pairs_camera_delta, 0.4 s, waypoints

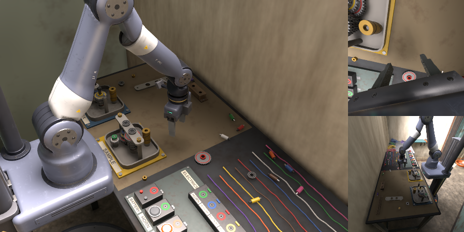R 12 34 1226, -1 74 67, 45 -60 67, 69. Base. Camera 939, 1 -75 -67

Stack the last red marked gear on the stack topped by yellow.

position x=+91 y=+81 z=-18 rotation rx=-0.1 ry=+0.8 rz=+0.6 | base forward=+0 left=+0 turn_left=+0.0
